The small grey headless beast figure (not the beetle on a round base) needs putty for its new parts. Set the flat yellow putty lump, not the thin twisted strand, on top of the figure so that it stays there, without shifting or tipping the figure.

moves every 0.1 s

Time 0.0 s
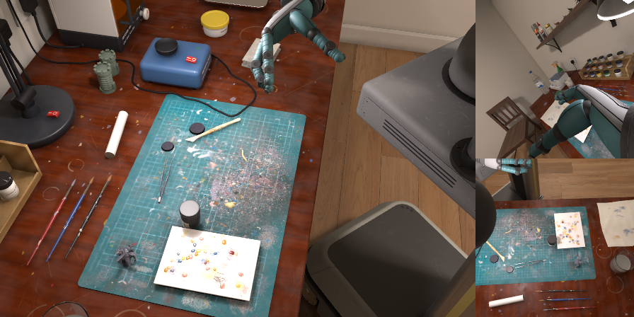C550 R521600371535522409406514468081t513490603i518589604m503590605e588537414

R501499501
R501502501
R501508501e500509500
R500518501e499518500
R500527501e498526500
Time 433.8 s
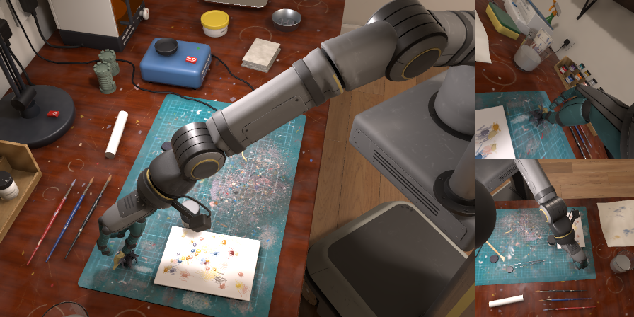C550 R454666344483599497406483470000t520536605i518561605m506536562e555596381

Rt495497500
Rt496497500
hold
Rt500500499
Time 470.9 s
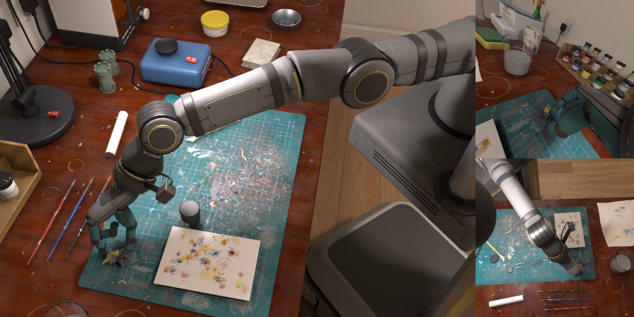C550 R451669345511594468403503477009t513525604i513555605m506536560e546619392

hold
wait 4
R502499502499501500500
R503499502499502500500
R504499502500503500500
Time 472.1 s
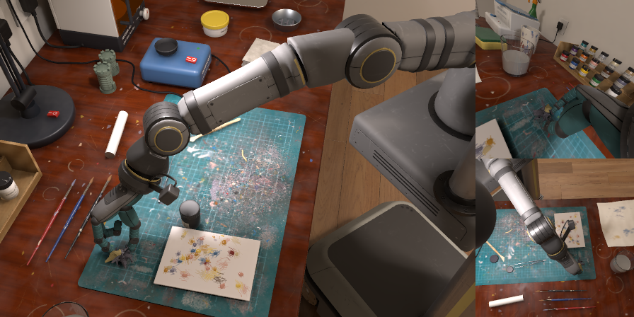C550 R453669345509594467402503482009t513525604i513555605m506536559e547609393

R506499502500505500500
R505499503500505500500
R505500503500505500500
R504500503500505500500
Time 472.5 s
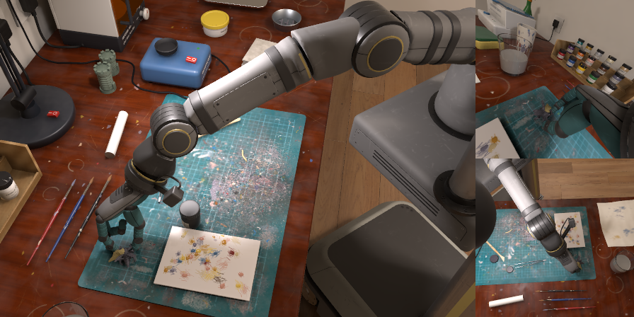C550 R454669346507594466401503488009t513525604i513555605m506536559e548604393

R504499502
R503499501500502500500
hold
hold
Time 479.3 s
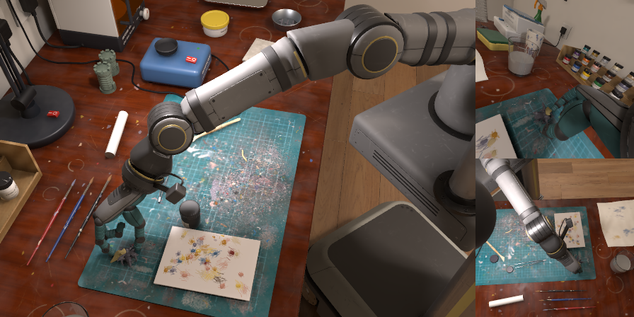C550 R454669345508594467403500477016t513519604i513560605m506536562e547606394

R501499501499501504500m500500498
R502498502498502505500t500499500m499500500
R502498502498502505500t500502500i500498500m500500499
R503498502498502505500t500501500m500500501
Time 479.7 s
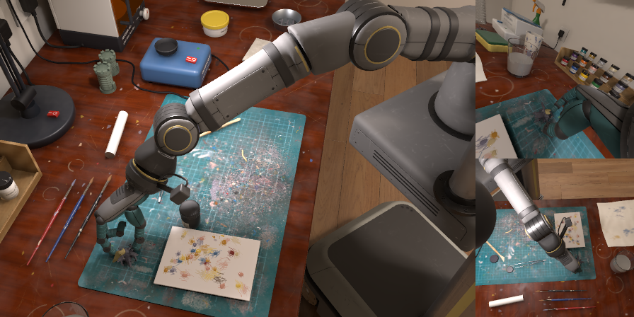C550 R454669345503594466403496478014t513521604i513558605m505536562e548603395

R503498502499502505500t500503500
R503498502499502505500i500498500m500500499
R502498501499502504500t499500500i500499500m500500501
R502498501499501504500t500499500
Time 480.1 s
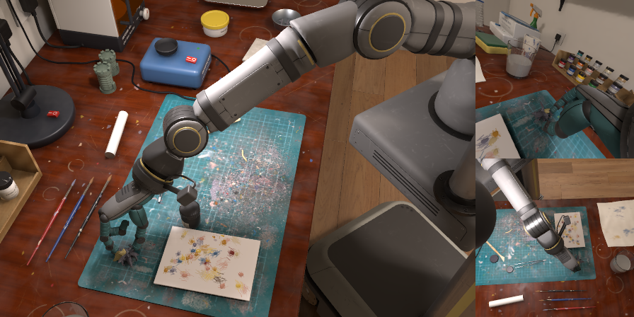C550 R454668345498594465402490480011t513523604i513556605m505536561e549599397

R502498501499501503500t500499500m500500501
hold
hold
R501499501
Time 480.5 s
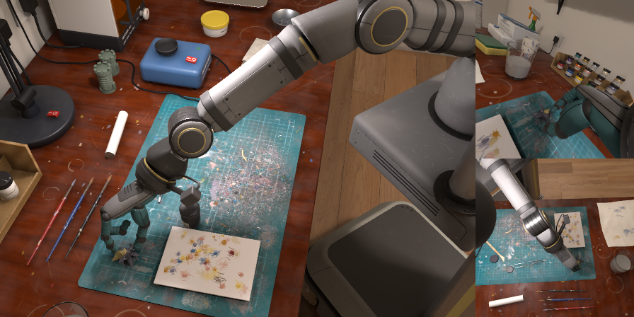C550 R455668345495593464403487481011t513522604i513556605m505536563e549598397

hold
hold
hold
hold
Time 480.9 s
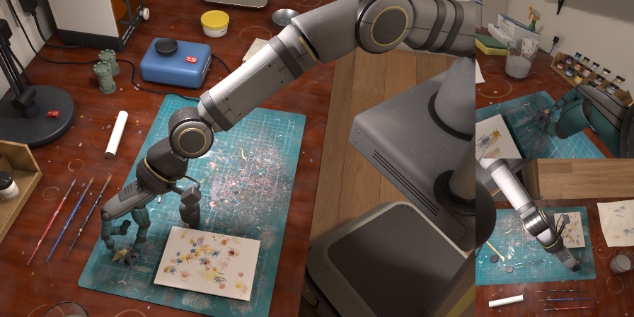C550 R455668345495593464403487481011t513522604i513556605m505536563e549598397

R501499501t500498500i499502500
R502499501500500499500
R502498501501499497500
R501497501501498495500
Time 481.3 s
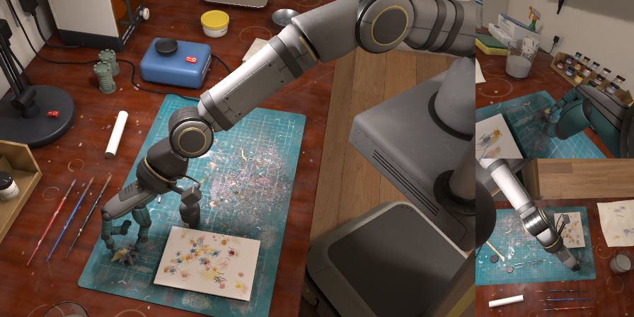C550 R455668345495593464403488481014t513521604i513558605m505536563e549597397

R500497500501499494500
R500496500501500493500
R500497500501503492500
R500496500501506491500
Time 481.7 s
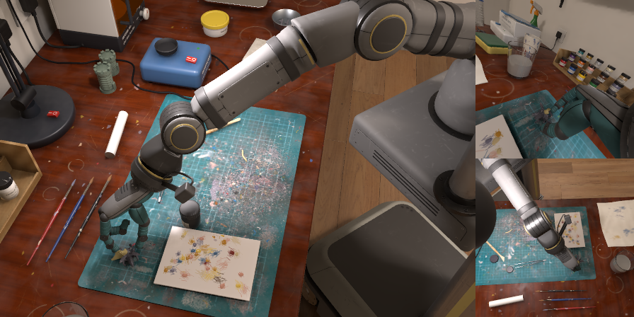C550 R455667345503594465402496481014t513521605i512558605m505536563e549600396

R500496500500509492500
R501497499499510493500
R501497499499511495500
R501498500499511496500
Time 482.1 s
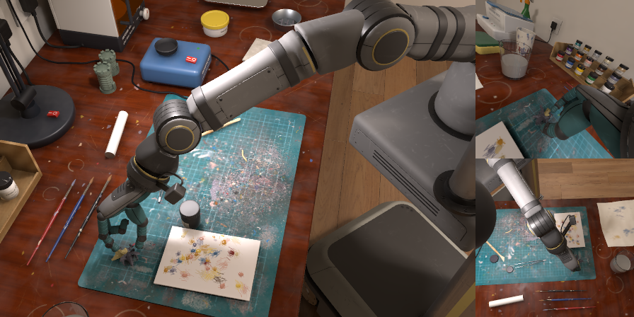C550 R455667345507593464401504491014t513521605i512558605m505536563e549601392

R501498500499509497500
R501499500499507498500
hold
hold
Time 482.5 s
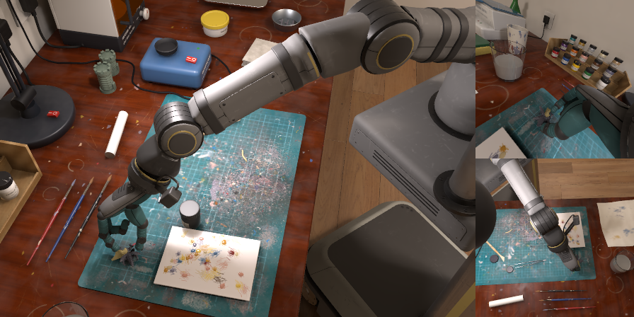C550 R455666344507593463400507499014t513521605i512558605m505536563e550600390

R500499501
hold
hold
hold
R501498501
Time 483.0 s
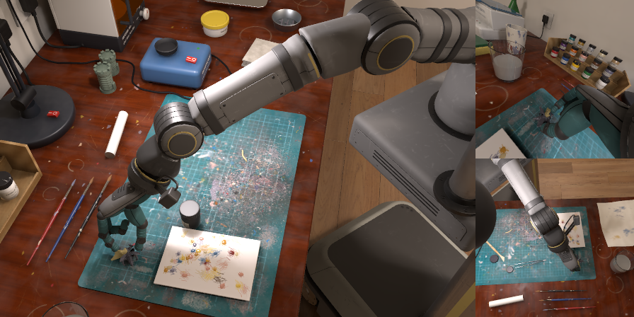C550 R455666344506593463400507500014t513521605i512558605m505536563e550600390

hold
R501497501
R501496500
R501496500
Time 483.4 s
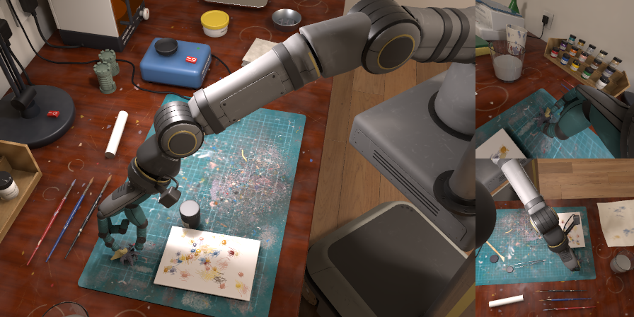C550 R455666344506593463400507500014t513521605i512558605m505536563e550600390

R501496500
R501496500
R501496500
hold
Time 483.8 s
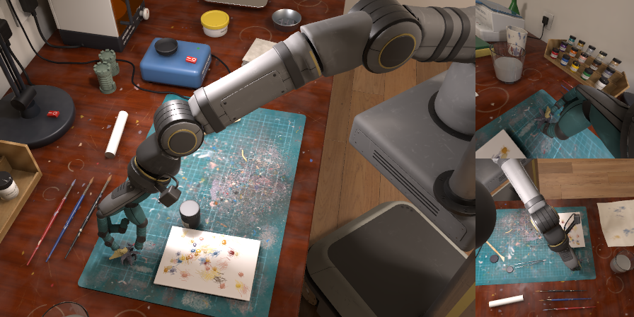C550 R455665344506593463400507500014t513521605i512558605m505536563e550600390

hold
R501499501
hold
hold
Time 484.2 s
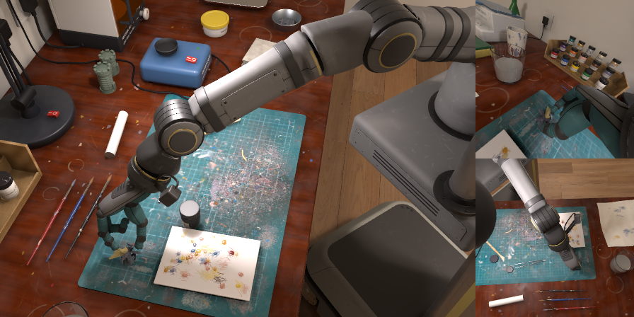C550 R456665344506593463400507500014t513521605i512558605m505536563e550599390

hold
R501499501499504499500
R501499501497507498500
R500500500495511496500
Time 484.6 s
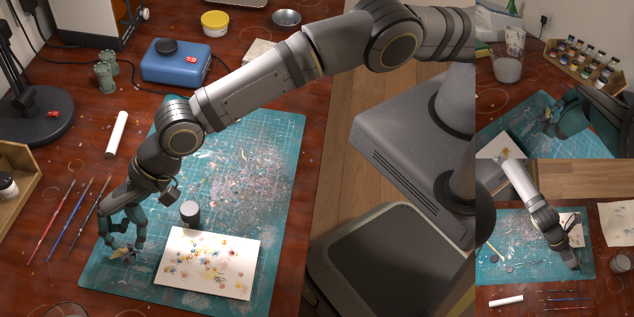C550 R456665344506592462400508503014t513521605i512558605m505536563e551599389

R500500500494513495500
R500501501493515493500
R500500501493515493500
R500500501493515493500
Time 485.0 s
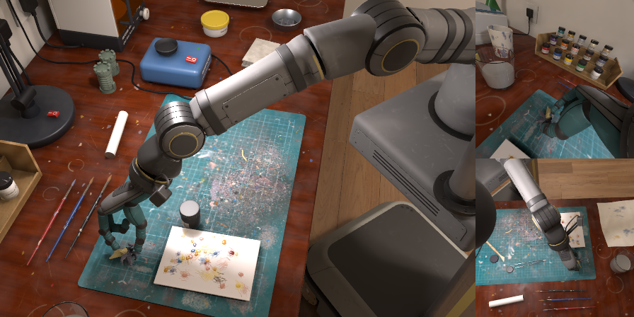C550 R456665344506589455402515517014t513521605i512558605m505536563e551600388

R499500501493514493500
R499501501494515493500
R499501501495515494500
R500501500497515495500
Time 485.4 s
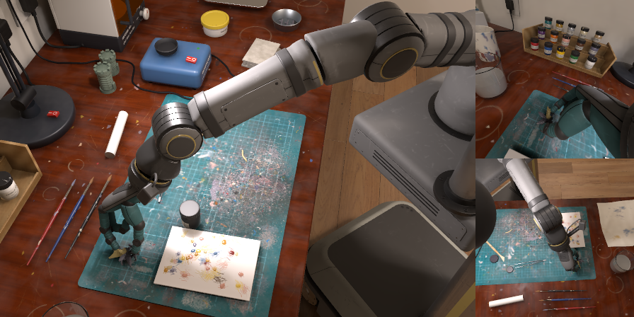C550 R455665344504585448408524531014t513521605i512558605m505536563e551601386

R500500500498514496500
R501500500499514498500
R501500499499513499500
R501499500500511500500
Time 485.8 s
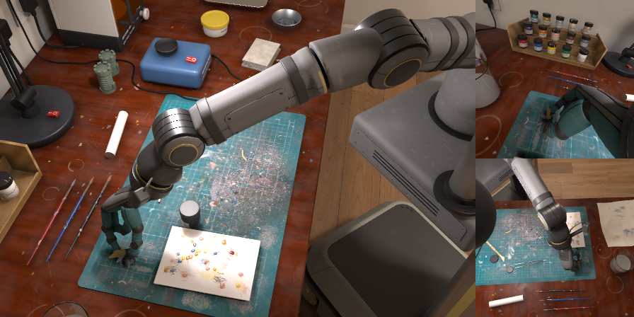C550 R455665343499584446414527544014t513521605i512558605m505536563e552602383

R501499500500509500500
hold
hold
hold
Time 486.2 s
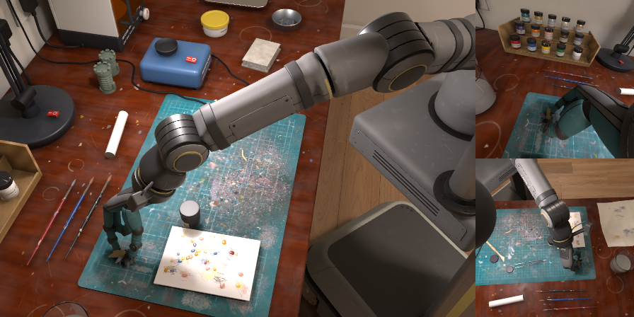C550 R455665343495584446418527550014t513521605i512558605m505536563e553602381

hold
hold
hold
hold
hold
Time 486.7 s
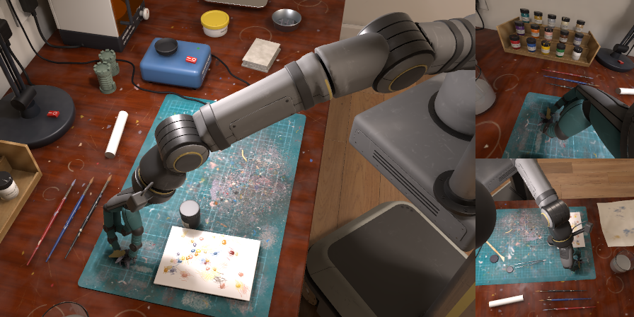C550 R455665343495584446418527551014t513521605i512558605m505536563e553602381

R500499501499503500500t500504500i500497500
R499499501499507499500t500503500i500498500
R498500501498511498500t501506499i501494499m500500498
R498500501498513498500t500501500i500498500m500501500
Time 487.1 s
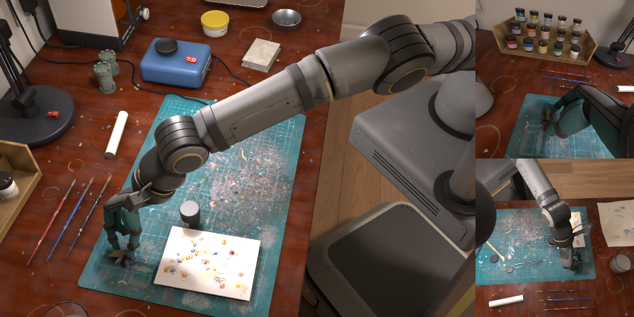C550 R454665343492584446421528555010t513524604i513555605m505536562e553603381

R499500500499515499500t500503499i500496499m500500499
R500500500500515500500t500500501i500499500m500500501
R500500500502514502500t500502500i500498500
R501500499503512502500t500504499i501496499m500500498
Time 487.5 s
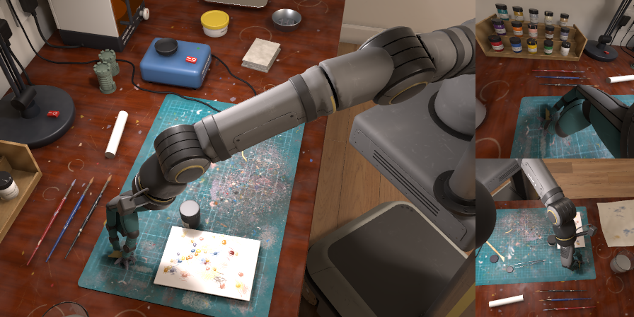C550 R454666343484583447431529566007t513526605i513553605m506536562e554605378

Rt500502500i500500501m499500500
Rt500499500m500500501
hold
Ri500501500
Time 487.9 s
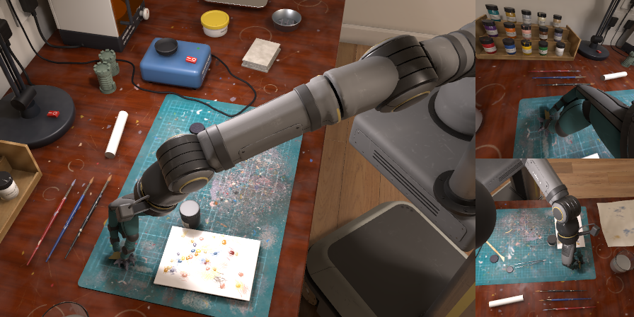C550 R453666343480584450436527572006t513527604i513553606m505536562e554607376

R500499501500500501500
hold
hold
hold
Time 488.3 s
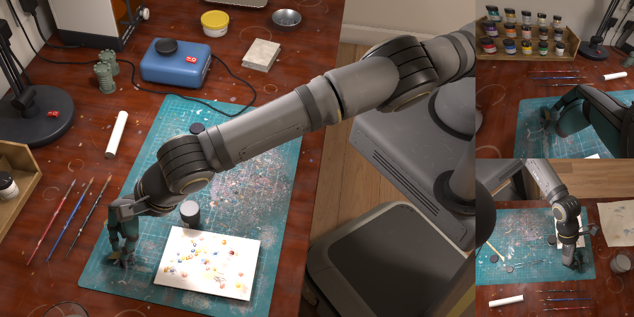C550 R453666342479584450435526572006t513526604i513553606m506536563e555607376

hold
hold
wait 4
R501499501502501501500
R501499500504502503500
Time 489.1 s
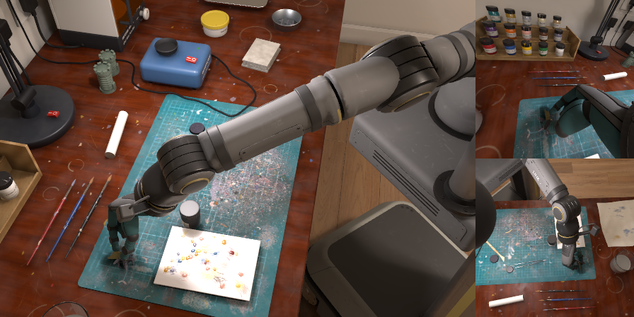C550 R453666343479584451435526572007t513526604i513553606m506536563e555607376

R502499500506502504500
R502499499506503505500
R502500500507503505500
R501500499507503505500
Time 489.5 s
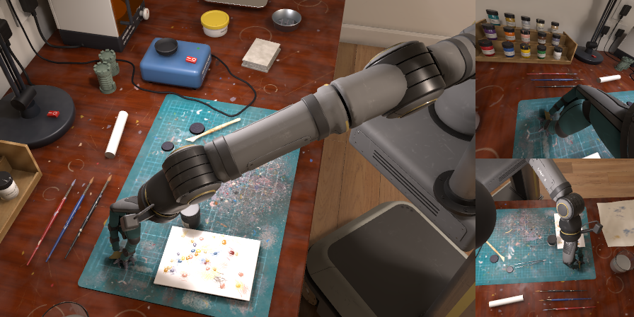C550 R453666342474586457436518575007t513526604i513553606m506536563e556607373

R501500499507503505500
R501499499507502505500
hold
R501500500503501502500
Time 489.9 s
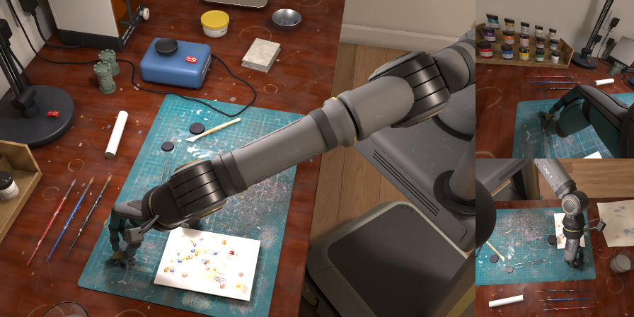C550 R453666342469588464438509578006t513526604i513553606m506536563e558609370

hold
R501500501
Rt499499501
hold
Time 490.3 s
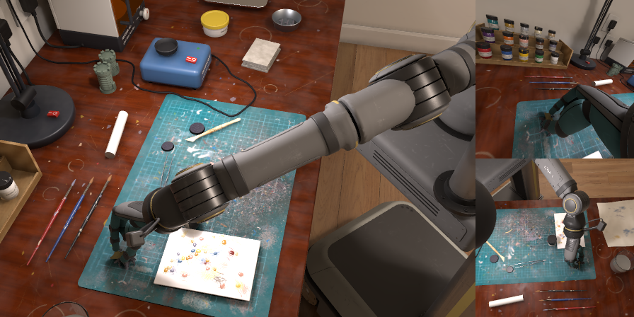C550 R454666342468588465438508578007t513526604i513553606m506536563e558610370

hold
R501499501502500502500
R501499501504501503500
R501499501506501505500
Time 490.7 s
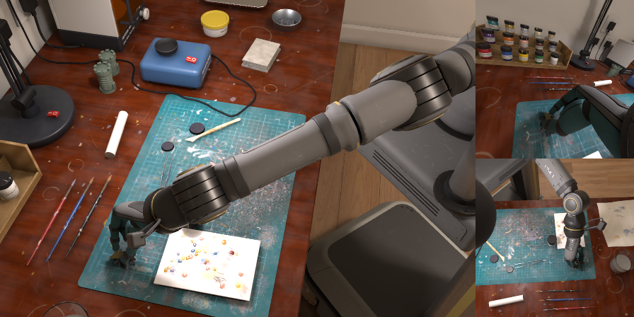C550 R454666342466588467438506578007t513525605i513553606m506536563e559610369

R501499501507501505500
R501499500507501505500
R502499500507501506500t499500499
R502499500507501506500
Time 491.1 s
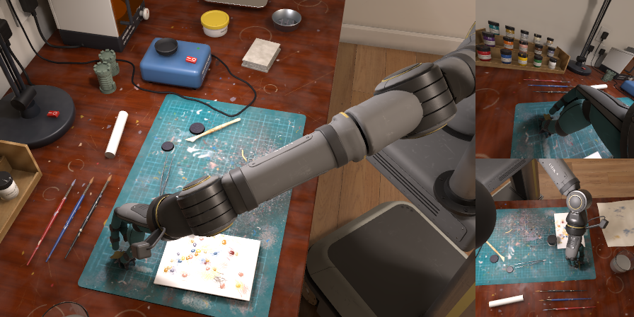C550 R454666342461588474439497579007t513525605i513553606m506536563e560611367

R502498500507501506500
R501498500507501506500
R501498500506501506500
R501499501505501505500
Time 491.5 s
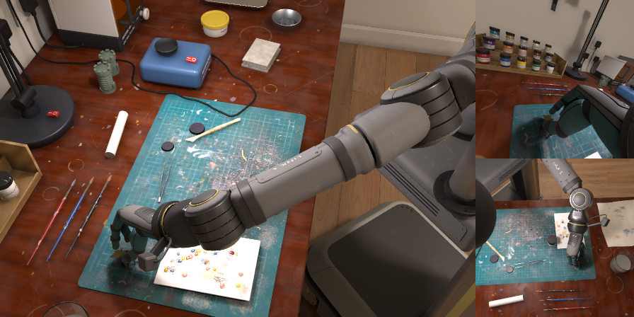C550 R454665342455588481440487579007t512525604i513553606m506536563e562613365

R501499501
hold
hold
hold
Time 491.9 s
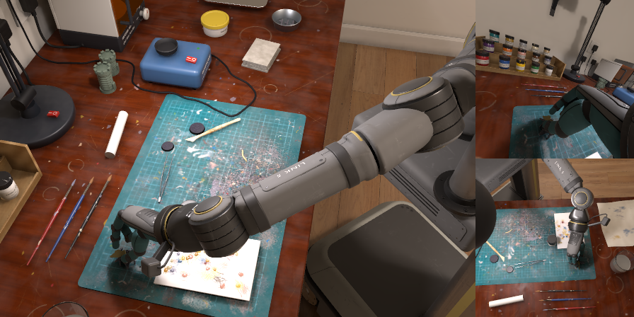C550 R454665342453587484441483579007t512525604i513553606m506536563e563614364

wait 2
R500499501
R500498501t500500501
R501498500
R501497500
R501497500
R501497500
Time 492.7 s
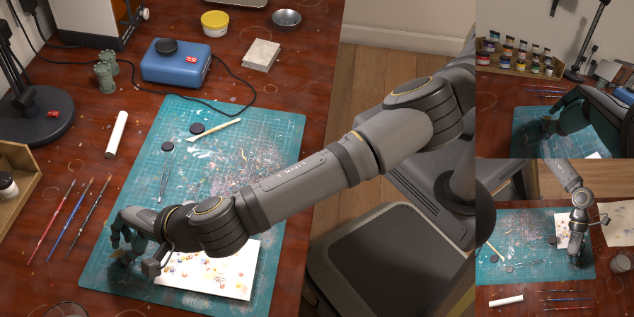C550 R454665342453587484441483579007t512525605i513553606m506536563e563614364

hold
hold
R500498501
hold
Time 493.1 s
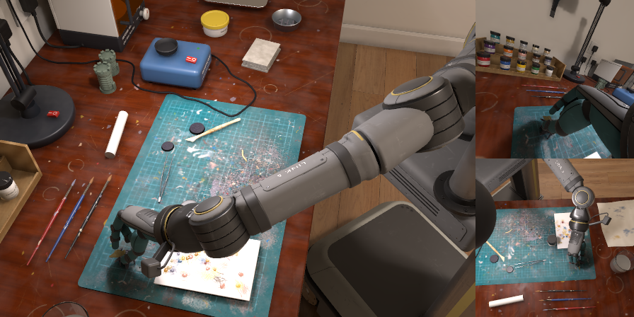C550 R454664341453587484441483579007t512525605i513553606m506536563e563614364

hold
hold
R501499501500498500500
R501498501500496500500
R501498500499495500500
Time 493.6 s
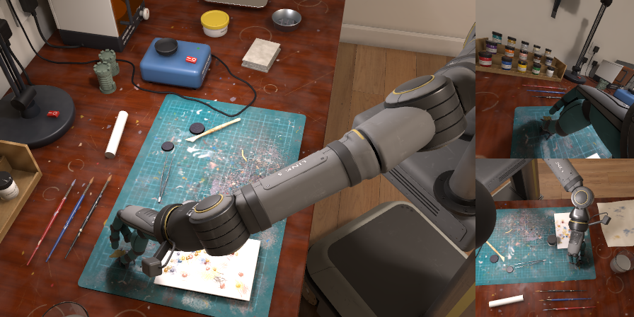C550 R454664341453587483439483578007t512525605i513553606m506536563e563613364

R500497501499495500500
R500497501500494500500
R500497500500494500500
hold
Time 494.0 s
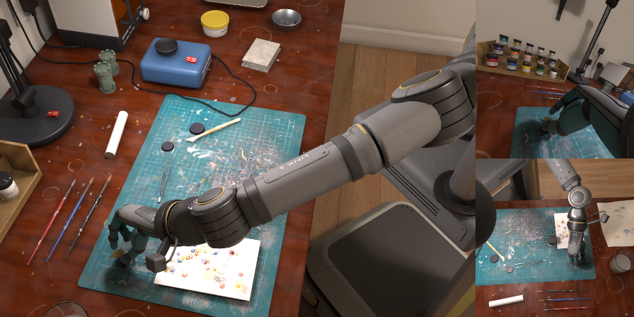C550 R454664341455587480435483574007t512525605i513553606m506536563e564610363

hold
hold
hold
R500496502500494498500
R499494503500488497500
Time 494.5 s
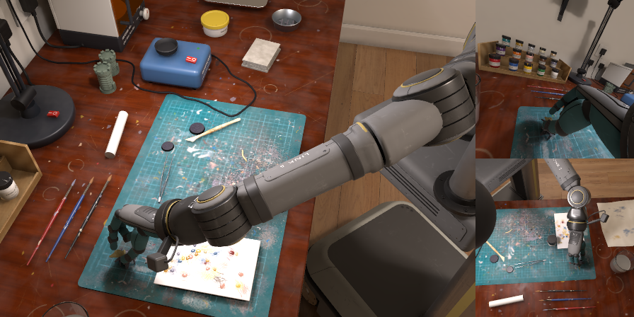C550 R454663341455587479433484572007t512525605i513553606m506536563e565609363

R499492504500482496500
R499492503500480495500
R499492503500480495500
R499491503500480495500
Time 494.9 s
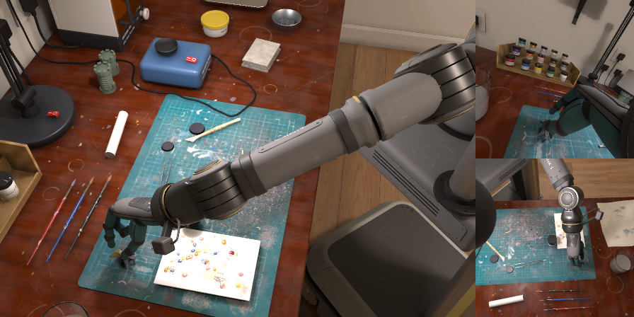C550 R454661341465589471419487558007t512525605i513553606m506536563e564601366

R499492503501480495500
R499493503501479495500
R499494503501479495500
R499496503501479496500
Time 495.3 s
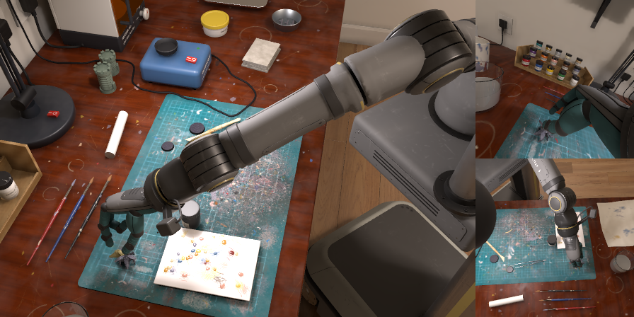C550 R454660342477591466408491538007t512525605i513553606m506536563e560595375

R499496502501480496500
R499497502502480496500
R498497502502480496500
R498497502502480496500
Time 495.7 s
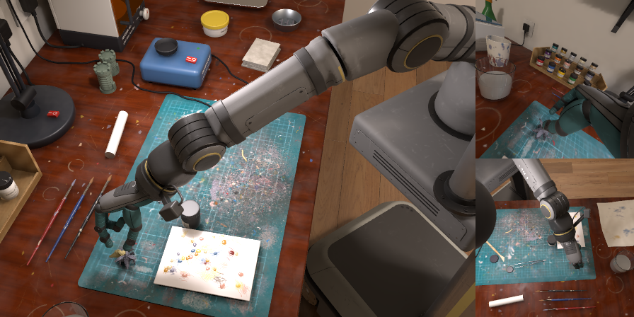C550 R454660342489593464402495517007t512525605i513553606m506536563e555594384

R498498502502480496500
R498498502502481496500
R499498502502486497500
hold
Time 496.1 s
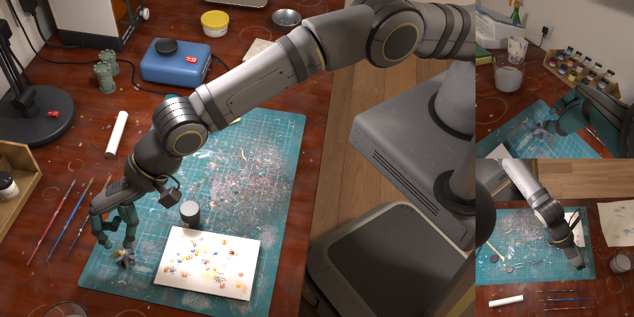C550 R453659342500594466400499497007t512525605i513553606m506536563e550598391

hold
hold
hold
hold
R500499502t500496500i499504500
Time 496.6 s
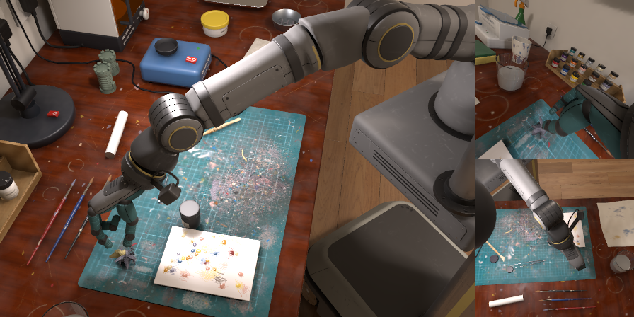C550 R453659342502594466400500494007t512525605i513553606m506536563e550599392

R500498504t500490500i499510500
R500498506t501486500i500514500
R499497506t500489499
R499498506t500494499
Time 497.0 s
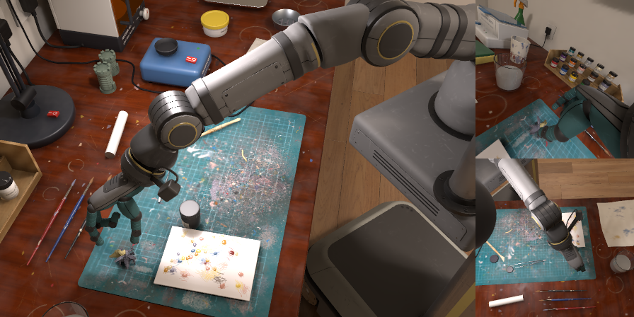C550 R453659343502594466400500494027t513512605i513567606m506536563e550599392

R499499506
R500499505
hold
hold
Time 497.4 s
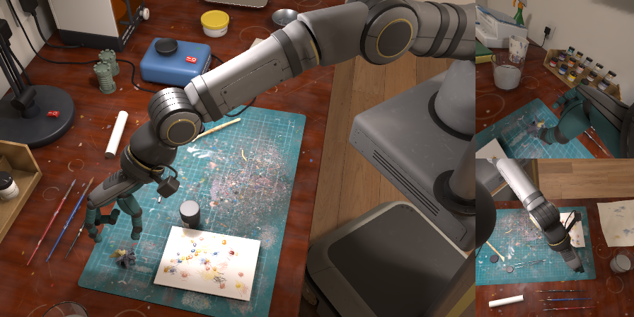C550 R453659344502594466400500494028t512511604i513568606m506536563e550599393

hold
R501500501497506500500t500503500i500497500
R500500502494512500500t500506500i500495500
R500500502491517500500i500495500
R499499502490519501500t500503500
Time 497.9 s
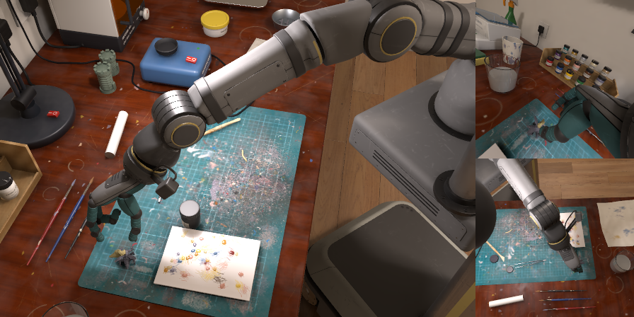C550 R453659345499592462400500504022t513516604i513564606m506536563e551597392

R500500500490520501500t501508499i501491498m500500498
R499500499490520501500t500501500i500497499m499500500
R498502497489519499500i500501500
R497503497488516496500m500500501
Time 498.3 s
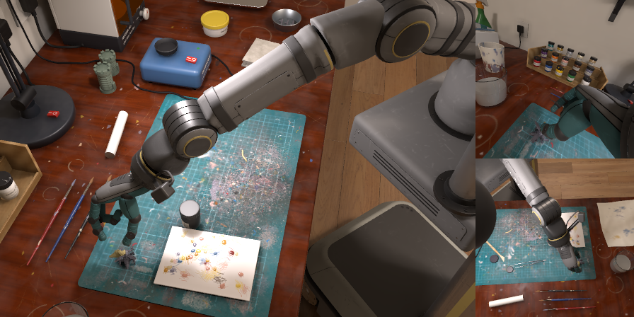C550 R452659344490588454403501523015t513520604i513558605m505536562e553594388

R497504497487514494500
R498506498486513493500t500499500
R499507499486512494500
R500508500486511495500
